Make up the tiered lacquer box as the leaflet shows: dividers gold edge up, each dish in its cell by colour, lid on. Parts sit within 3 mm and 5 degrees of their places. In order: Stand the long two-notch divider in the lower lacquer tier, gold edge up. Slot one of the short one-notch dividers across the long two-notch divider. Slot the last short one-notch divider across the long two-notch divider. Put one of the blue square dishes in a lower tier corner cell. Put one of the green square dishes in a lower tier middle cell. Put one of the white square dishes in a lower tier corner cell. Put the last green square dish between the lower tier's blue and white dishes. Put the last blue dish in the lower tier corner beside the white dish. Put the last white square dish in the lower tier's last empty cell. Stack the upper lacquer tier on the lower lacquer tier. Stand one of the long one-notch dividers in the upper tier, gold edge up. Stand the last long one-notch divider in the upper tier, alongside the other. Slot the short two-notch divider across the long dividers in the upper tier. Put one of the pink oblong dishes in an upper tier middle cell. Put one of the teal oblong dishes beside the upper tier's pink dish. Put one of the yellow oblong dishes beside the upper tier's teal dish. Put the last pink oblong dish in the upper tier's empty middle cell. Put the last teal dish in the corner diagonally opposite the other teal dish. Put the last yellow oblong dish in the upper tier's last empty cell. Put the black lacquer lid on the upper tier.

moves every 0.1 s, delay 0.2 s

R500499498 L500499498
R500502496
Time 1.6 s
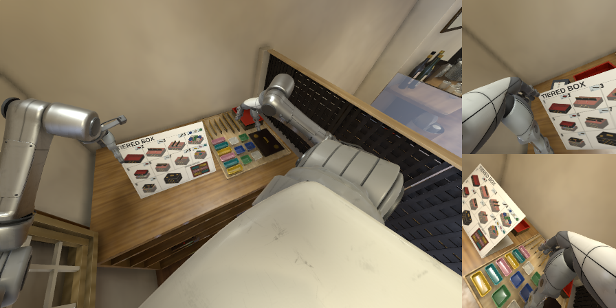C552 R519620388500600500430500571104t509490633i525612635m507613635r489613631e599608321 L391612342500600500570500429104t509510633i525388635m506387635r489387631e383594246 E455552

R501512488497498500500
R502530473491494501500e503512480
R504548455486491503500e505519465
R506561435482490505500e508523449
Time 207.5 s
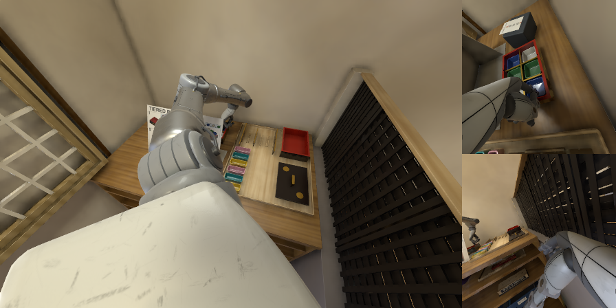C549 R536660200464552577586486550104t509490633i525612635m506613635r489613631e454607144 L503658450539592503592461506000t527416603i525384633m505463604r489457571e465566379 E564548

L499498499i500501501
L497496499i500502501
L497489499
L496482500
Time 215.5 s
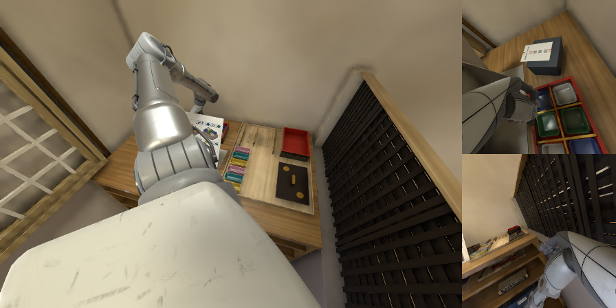C549 R536659200464552577586486550104t509490633i525612635m506613635r489613631e454607144 L457645443539592503592461506000t527416603i525386634m505463604r489457571e442536372 E564548

L502487480
L501493486
hold
Li500499500
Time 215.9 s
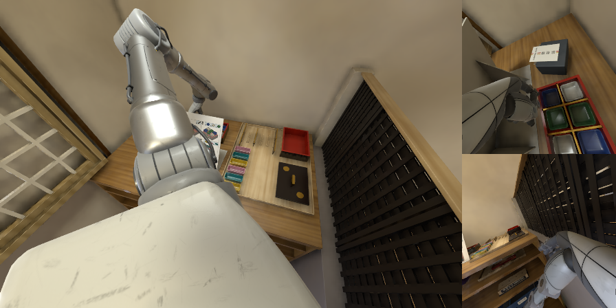C549 R536659201464552577586486550104t509490633i525612635m506613635r489613631e454607144 L458640437539592504592461506000t527416603i525385634m505463604r489457571e442526370 E564548

hold
hold
hold
L501498498
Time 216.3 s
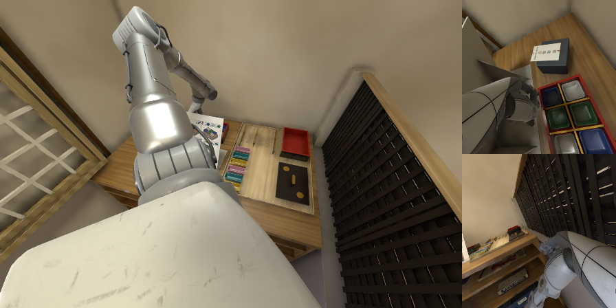C549 R536659200464552577586486550104t509490633i525612635m506613635r489613631e454607144 L458640436539592503592461506000t527416603i525386634m505463604r489457571e442526370 E564548

hold
L501499499
hold
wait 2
L509501505
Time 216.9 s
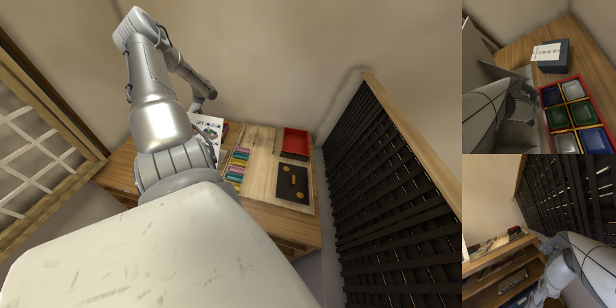C549 R536659200464552577586486550104t509490633i525612635m506613635r489613631e454607144 L458640436539592503592461506000t527416603i525386634m505463604r489457571e442526370 E564548

L519504512
L525508518
L529510521
L531509522
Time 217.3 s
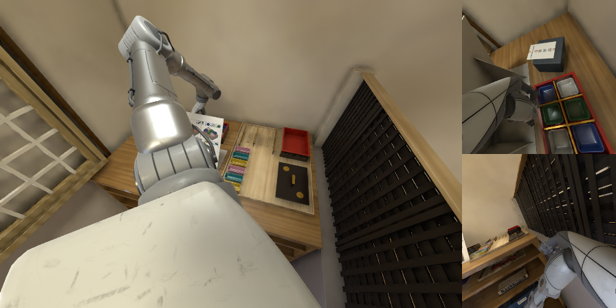C549 R536659201464552577586486550104t509490633i525612635m506613635r489613631e454607144 L465642441539592503592461506000t527416603i525386634m505463604r489457571e443534373 E564548

L531508521
L528508518
L523508514
L513514508e516520504
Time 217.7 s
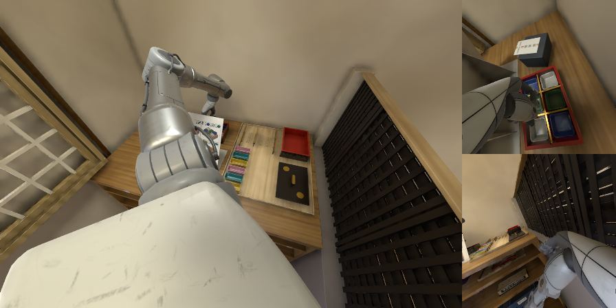C549 R536659200464552577586486550104t509490633i525612635m506613635r489613631e454607144 L476646450539592502592461506000t527416603i525386634m505463604r489457571e447547376 E564548

L504521502
L500522499
L499520498
L499511496
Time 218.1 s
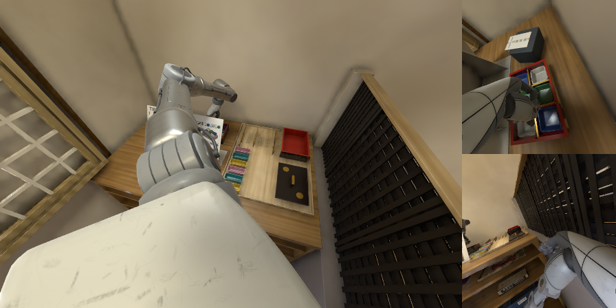C549 R536660200464552577586486550104t509490633i525612635m506613635r489613631e454607144 L481654453539592502592461506000t527416603i525386634m505463604r489457571e454558378 E564548

L498503494
L498498495
hold
Li500498499
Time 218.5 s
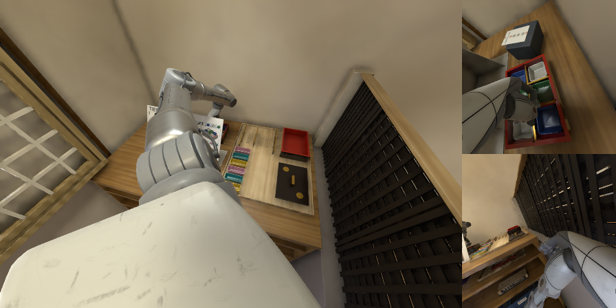C549 R536660200464552577586486550104t509490633i525612635m506613635r489613631e454607144 L481658451539592503592461506000t527416603i525386634m505463604r489457571e454561377 E564548

L501498501i500497499
L501490501
L500481500i500498500
L499475498
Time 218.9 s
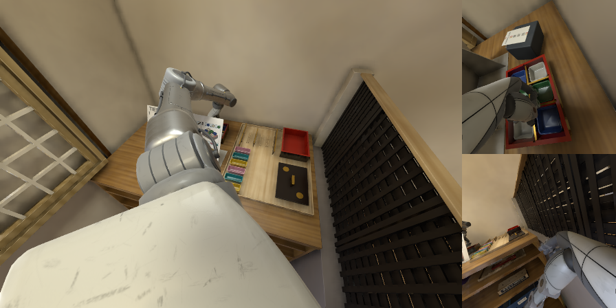C549 R536660200464552577586486550104t509490633i525612635m506613635r489613631e454607144 L481657452539592503592461506000t527416603i525384634m505463604r489457571e454560377 E564548

L500474498
L501476499i500502501
L500480499i500503502
L500482499i500502501
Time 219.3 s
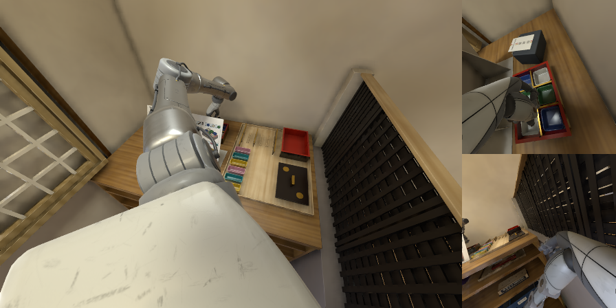C549 R536660200464552577586486550104t509490633i525612635m506613635r489613631e454607144 L481647452539592503592461506000t527416603i525385634m505463604r489457571e452553377 E564548

L500484499i500499500
L500489499i500497499
hold
hold
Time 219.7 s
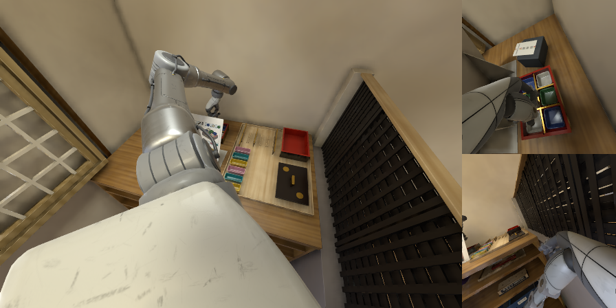C549 R536660200464552577586486550104t509490633i525612635m506613635r489613631e454607144 L481641452539592503592461506000t527416603i525386634m505463604r489457571e450549377 E564548

hold
hold
L512499495500501500500t495520518i501505502m500484521
L525498491500502501500t489551532i501508502m501468532
L535498488500504502500i500511501m501470526
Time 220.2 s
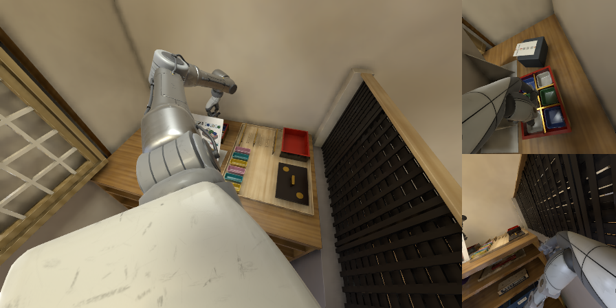C549 R536660200464552577586486550104t509490633i525612635m506613635r489613631e454607144 L483641451539592503592461506000t526419606i525385634m505461609r489457571e451549377 E564548

L542499486500505502500i500510500
L547499485500505501500t498513503i500510500m501495502
L550499484500505502500t499507500i500510500
L550499484500506502500t500501500i500511500
